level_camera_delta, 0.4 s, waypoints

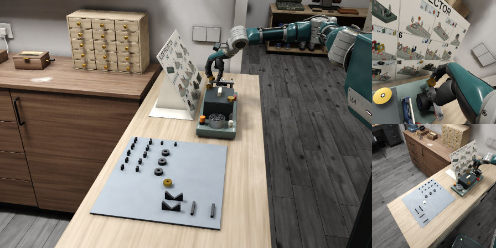R 138 568 1443, -2 100 -1, -62 -1 79, 37, tips 15 24 124, 25 76 126, 7 75 126, -10 40 66, -21 39 59. Base. Camera 695, 1 49 87, 100 -2 0

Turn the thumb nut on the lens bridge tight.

R484501522500501499495t500500500i498494499m499495499r500500500l500500499 B499500498
